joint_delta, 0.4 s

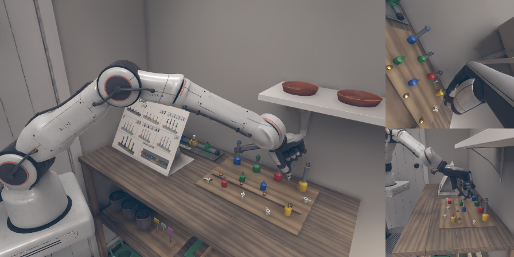R joints 30 46 69 51 40 -124, 836 -318 135, 37 -28 -89, 82 55 17, 0, tips 22 54 173, 24 77 175, 9 62 100, -14 57 89, -30 56 80. Torso joints 488. Base. Camera 109 -727 639, 52 74 -41, 82 -57 2

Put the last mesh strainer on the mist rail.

R471585391474499530509t499491503i499512503m500500504r500500503l499500504 B500500500
